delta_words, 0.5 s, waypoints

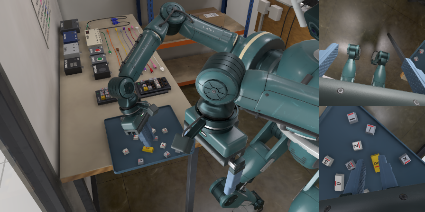R -57 616 568, 33 94 -12, -34 0 -94, 24. L 82 419 313, 0 100 0, -53 0 85, 110. Base. Camera 1465, -2 64 77, 100 4 0

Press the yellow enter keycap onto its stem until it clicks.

R down 8 near 8 ccw 4 L away 1 B499500500
